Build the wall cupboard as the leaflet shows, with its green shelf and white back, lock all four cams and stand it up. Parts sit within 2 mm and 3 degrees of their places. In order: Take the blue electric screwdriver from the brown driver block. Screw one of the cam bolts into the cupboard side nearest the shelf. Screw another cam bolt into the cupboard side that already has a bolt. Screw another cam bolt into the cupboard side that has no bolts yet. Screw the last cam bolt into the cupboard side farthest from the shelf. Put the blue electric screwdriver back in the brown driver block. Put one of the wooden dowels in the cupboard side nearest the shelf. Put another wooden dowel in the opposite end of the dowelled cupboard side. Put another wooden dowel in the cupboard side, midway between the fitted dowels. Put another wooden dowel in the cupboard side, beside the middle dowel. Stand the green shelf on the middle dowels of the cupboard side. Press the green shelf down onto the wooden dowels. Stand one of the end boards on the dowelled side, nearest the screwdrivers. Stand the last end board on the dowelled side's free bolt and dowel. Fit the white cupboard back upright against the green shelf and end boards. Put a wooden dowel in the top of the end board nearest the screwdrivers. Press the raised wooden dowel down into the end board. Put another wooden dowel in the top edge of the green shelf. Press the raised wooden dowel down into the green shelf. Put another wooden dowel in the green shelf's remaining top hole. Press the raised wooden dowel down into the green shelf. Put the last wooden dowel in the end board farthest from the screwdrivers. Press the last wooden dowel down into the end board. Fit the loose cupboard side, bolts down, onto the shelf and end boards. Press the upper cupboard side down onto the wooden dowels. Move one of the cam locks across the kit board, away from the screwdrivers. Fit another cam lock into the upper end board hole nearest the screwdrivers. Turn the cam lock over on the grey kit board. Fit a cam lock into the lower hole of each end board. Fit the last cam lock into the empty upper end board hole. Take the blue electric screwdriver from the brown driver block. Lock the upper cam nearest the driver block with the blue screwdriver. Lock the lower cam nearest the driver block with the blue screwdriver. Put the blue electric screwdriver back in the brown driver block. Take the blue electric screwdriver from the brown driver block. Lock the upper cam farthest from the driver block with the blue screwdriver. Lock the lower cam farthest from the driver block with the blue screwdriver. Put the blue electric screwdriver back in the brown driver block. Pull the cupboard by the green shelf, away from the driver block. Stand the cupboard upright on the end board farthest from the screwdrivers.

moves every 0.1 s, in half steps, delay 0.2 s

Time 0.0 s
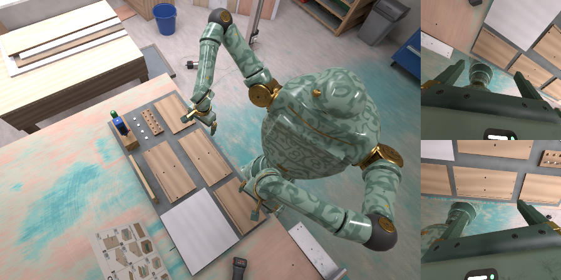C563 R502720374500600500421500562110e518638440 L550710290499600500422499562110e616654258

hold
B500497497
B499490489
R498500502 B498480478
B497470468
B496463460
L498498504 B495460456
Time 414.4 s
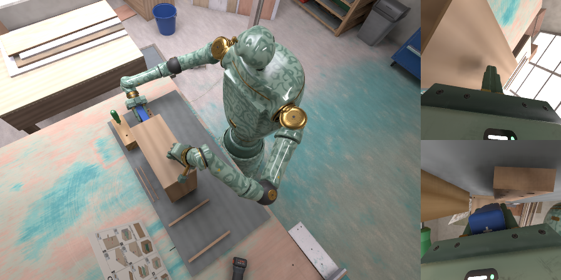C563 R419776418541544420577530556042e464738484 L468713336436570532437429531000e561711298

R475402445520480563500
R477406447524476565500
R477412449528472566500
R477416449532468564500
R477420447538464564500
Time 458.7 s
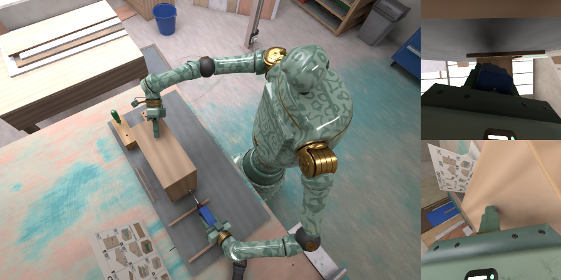C563 R453719360503570428496572570000e505699444 L505778287443541571418473449041e604734259

R504468506502502500500 L520488469
R525458520504510500500 L523448456494502506500
R547460543508518498500 L521404457487504513500
R566478564510526497500 L510372473481504515500
R577500575512530495500 L498360492481506517500
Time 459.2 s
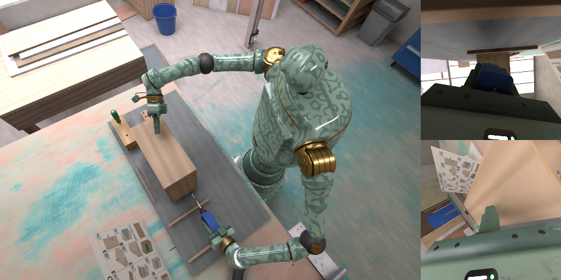C563 R456712362501572430500570572000e505697447 L508772280442541571419468451041e608731257

R583514581512532495500 L490358499479506519500
R585514581510534495500 L488360499477506519500
R587514583510536495500 L488362501477508519500e502426474
R587514583508536496500 L488366503477508519500e497434480
R587514585508536498500 L484374507475506520500e491438485
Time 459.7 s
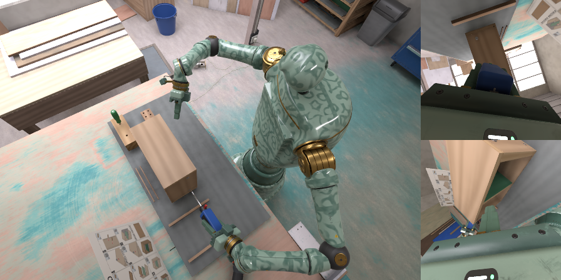C563 R476713382483578440523563574000e513695474 L507736278438545565423447464041e614709245

R585512581508534498500 L479382515475506518500
R568510564506528498500 L472396528475508518500
R547508543504518498500 L468416536475506518500e470358494
R523506523504510498500 L462446540479504513500e462372506
R509502509 L465474544487504509500
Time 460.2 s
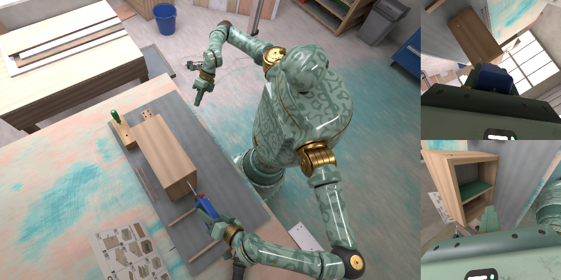C563 R497716400468581451545558568000e529690495 L502705282435549558432429483041e610686241

L476490530
L493496510498500502500
hold
hold
hold
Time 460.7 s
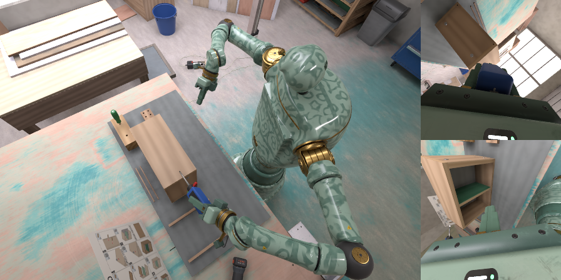C563 R498716402468582453547557567000e531689497 L496700290433551555435424491041e603665242

hold
R500500500 L502500500
R500500500
hold
R500500500
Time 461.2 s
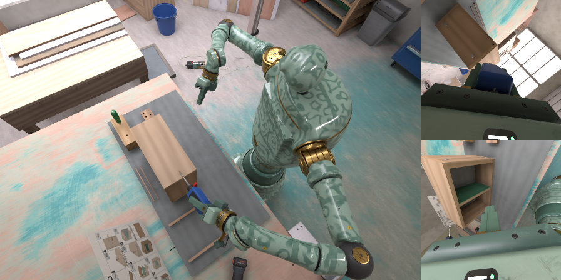C563 R498716402468582453547557567000e531689497 L496700290433551555435424491041e603666242

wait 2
B501498499
B504491497
B509481494
B515471492
B519463489
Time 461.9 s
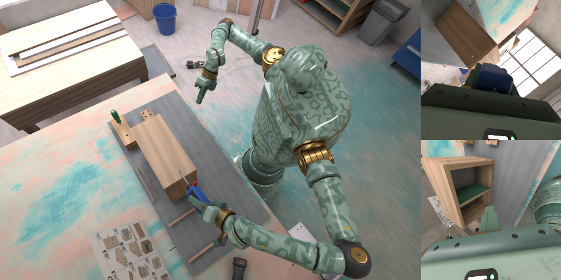C563 R497716404467582454547557567000e530689498 L495701292434550555435424491041e601666244

B522455486
B525449484
B527445483
B528442482
B529442482
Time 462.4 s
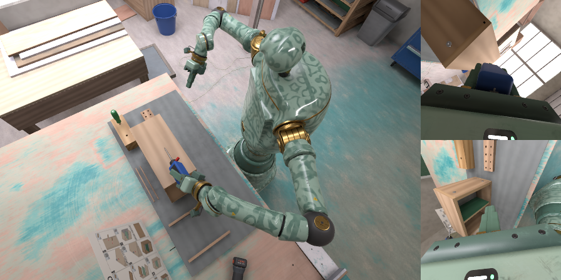C563 R483716430465582455550557565000e522689520 L476700318436550558435424495041e582666262

B527445483
B525448484
B523453486
B520461488
B515469491
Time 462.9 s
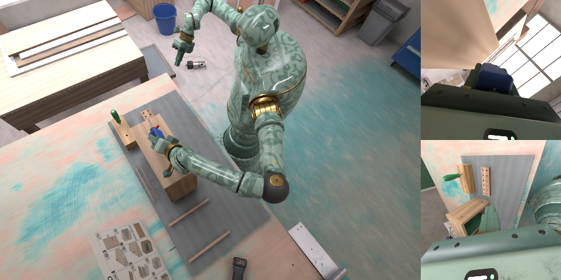C563 R468716464463582457554557562000e512689551 L453701353440551562435424499041e556666291

B510479494
B506489497
hold
hold
hold
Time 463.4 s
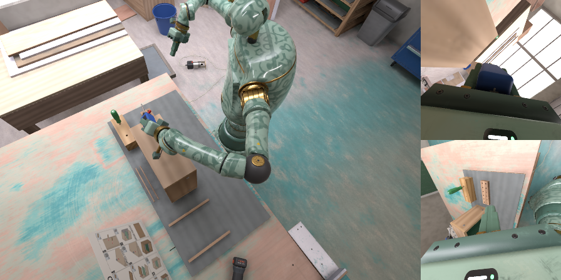C563 R462716478462582458556557560000e508689567 L445700367442551563435424500041e544666305

hold
L514472503504506504500
L530444502509514509500
L550412503513526519500
L564392506514534527500
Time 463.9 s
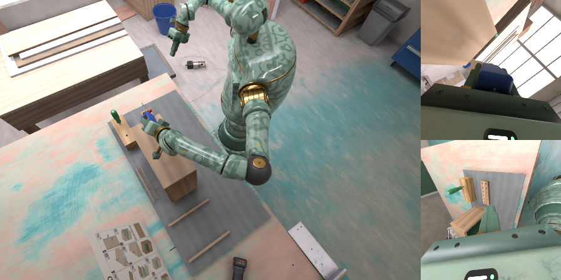C563 R462716478462582458556557560000e507689567 L446697367443548566436423501041e545667305

L566392506512536531500
L560406502510534531500
L540430496506526528500e494536502
L522452495503518522500e482530503
L512462499501514518500e476526503
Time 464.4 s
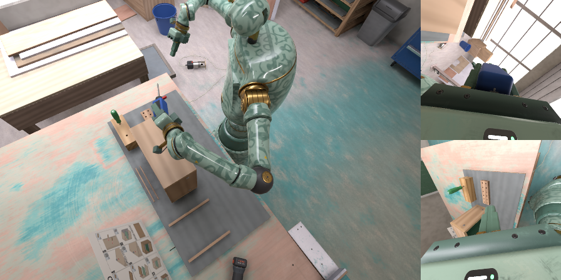C563 R462716478461582458556557560000e508689567 L461675367453530583455411507041e551685302

L498468500497508516500e470514504
L482466499495504514500e460512504
L462466500493498512500
L446468505493494508500
L430468510488488505500
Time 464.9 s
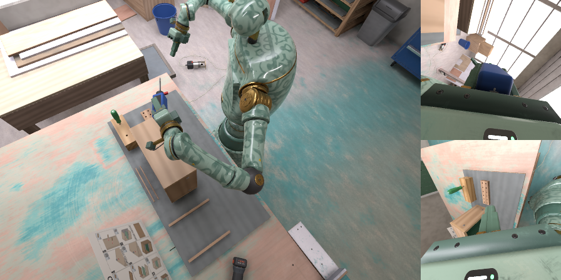C563 R462716478461582458556557560000e508689567 L461664366458525587472405513041e544690303

L419468515486482501500
L409466518482476499500
L399466520478470497500
L393470519474464498500
L389472515470460498500
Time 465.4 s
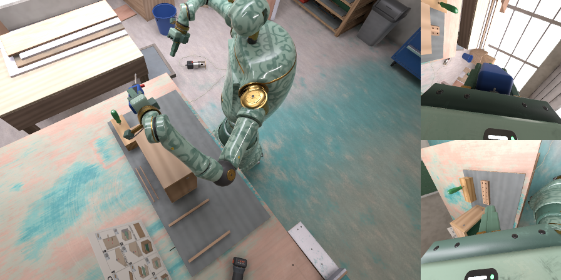C563 R462716478461582458556557560000e507690567 L440657369446536576471407523041e520690310

L388480509464458500500
L390490503458456501500
L396516498448462499500
L402544500438470496500
L420580507435484488500
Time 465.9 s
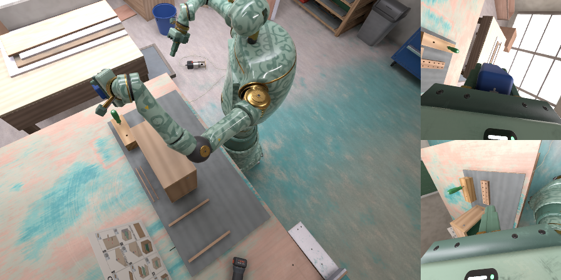C563 R462716478461582458556557560000e507690567 L411654372427557538457419539041e498675326

L441606516441498480500
L463624522448510473500
L480632529456520469500
L494636536464526466500
L505634542470528466500
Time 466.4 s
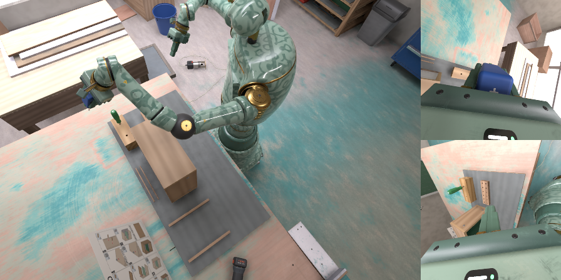C563 R462716478461582458556557560000e507690567 L394679376437578499445457572041e485671346

L517632543476530465500
L525628543480530465500
L526608536484526469500
L522580529487522477500
L515542517493514486500
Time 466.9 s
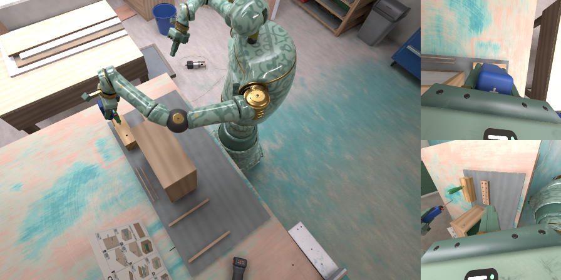C563 R462716478461582458556557560000e507690567 L396714387462592491459492591041e479682359

L508514507
hold
hold
hold
hold
hold
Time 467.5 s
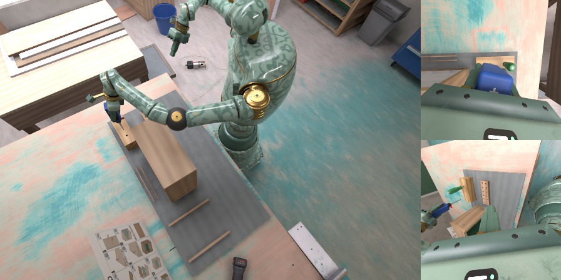C563 R462716478461582458556557560000e507690567 L398723390469595489467500594041e478687363

L502494500
hold
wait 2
L502524502
L504548502
L504540500
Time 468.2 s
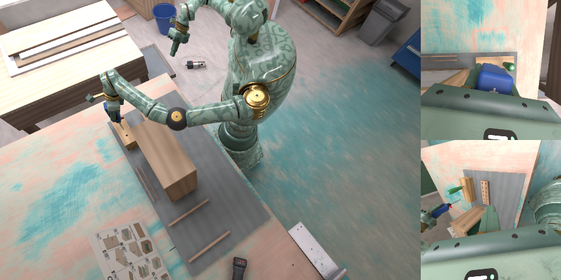C563 R462716478461582458556557560000e507690567 L398723390469595489466500594041e478686363

L502512498
hold
hold
hold
hold
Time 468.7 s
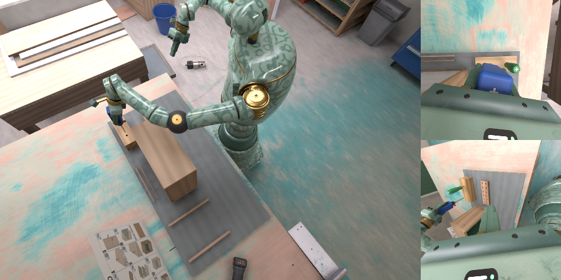C563 R462716478461582458556557560000e507690567 L398730390469595489466500594041e479690363

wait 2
L502502500
L502508498
L500516496
L500518496
L502518500
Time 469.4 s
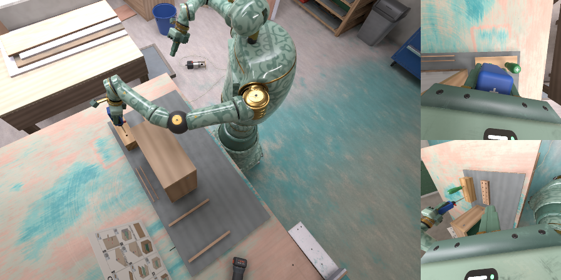C563 R462716478461582458556557560000e507690567 L398731389469595489466500594041e479691362

L502514500
L502512500
L502514500
L502518502
L502524500
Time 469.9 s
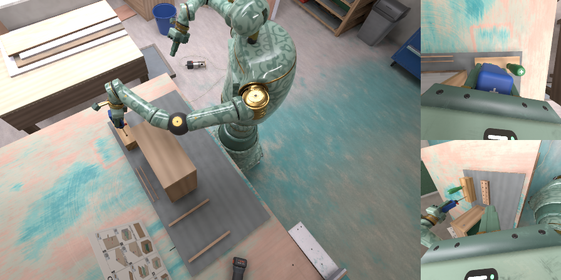C563 R462716478461582458556557560000e507690567 L398736389469595489466500594041e479694362

L502532500
L502540500
L502542502
L502536500
L502528500
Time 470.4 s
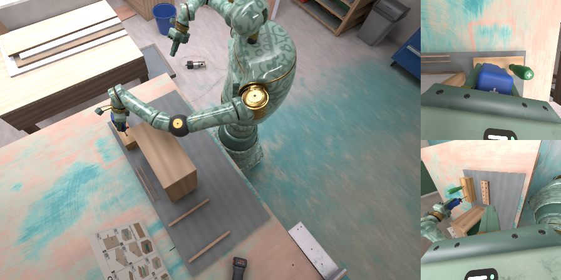C563 R462716478461582458556557560000e507690567 L398745389469595489466500594041e480698363

L502520500
L502512500
L502506500
hold
hold
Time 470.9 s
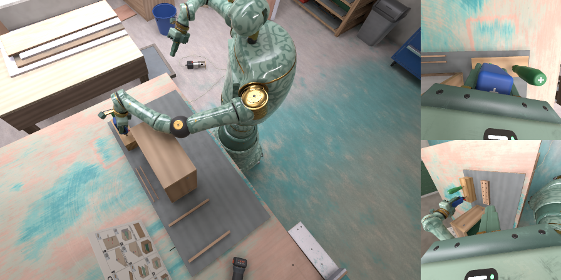C563 R462716478461582458556557560000e507690567 L398752389469595489466500594041e480701363

hold
L500498500500500500522
hold
hold
hold
hold
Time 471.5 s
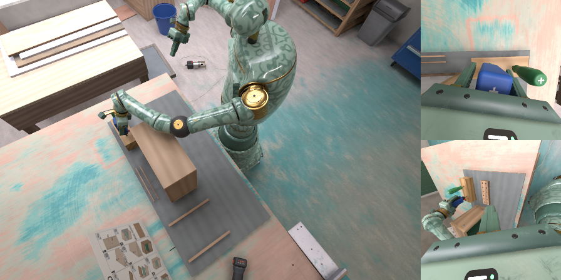C563 R462716478461582458556557560000e507690567 L398752389469595489466500594063e480702364

hold
L506496502
L514492505
L529486510
L545478515e508494463
L555472517
L557470519
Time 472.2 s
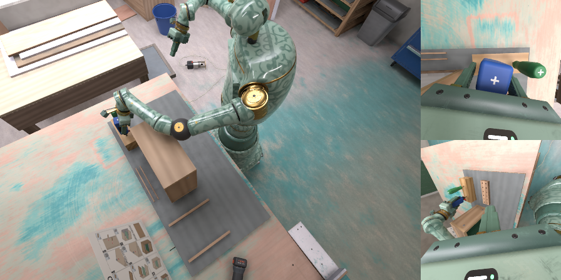C563 R462716478462582458556557560000e507690567 L402750391469594489466500594063e481702361

L557458521
L555438523
L545418519
L529404514
L519396511
